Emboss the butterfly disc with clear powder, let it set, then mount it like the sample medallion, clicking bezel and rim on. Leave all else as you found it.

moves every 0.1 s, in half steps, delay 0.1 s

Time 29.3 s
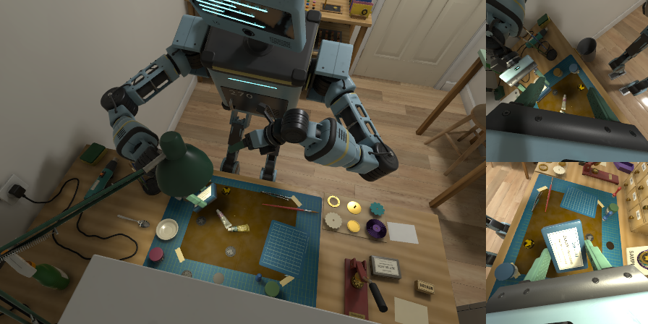C556 R475704356575563479500469405065e392679435 L504677380427565522562549562082e615679370

R514408572514516438500 L505482482573470546500
R511408572517514439500 L507482481574476545500
R513410568517510439500 L501484483568484539500
R516414561517506441500 L491486489558490534500
R525434541513504454500 L475490498542494525500
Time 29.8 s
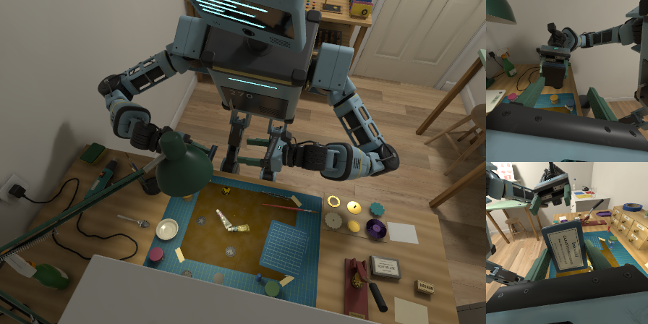C556 R479680376595517474475490404065e385685455 L505673375405513528529512595082e624697384

R538460518507502471500 L457496507523498514500
R542480502505500485500 L454498511
R534494494 L468498509501500502500
R520498494 L482500505
R509500499
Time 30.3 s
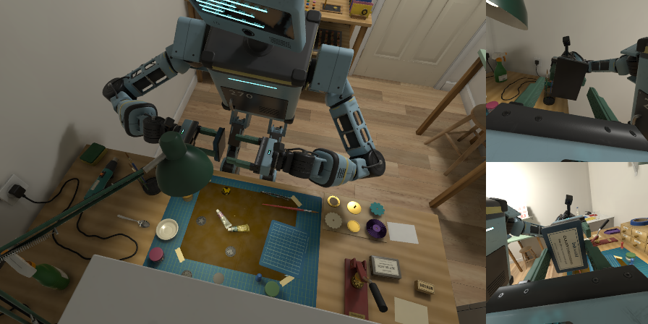C556 R488672379596500473473500404065e388689452 L496672377404500527527500596082e617702383

hold
hold
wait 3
L495502503
L488506508
L480506510501502502500
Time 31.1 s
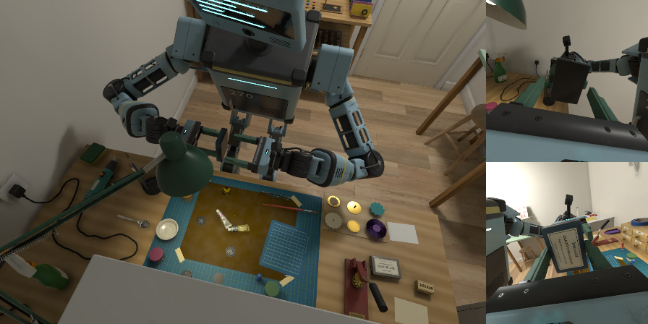C556 R489672379596500473473500404065e388689452 L495672377404500527527500596082e616702382

L479506511
L484504508
L489500505502500499500
hold
hold
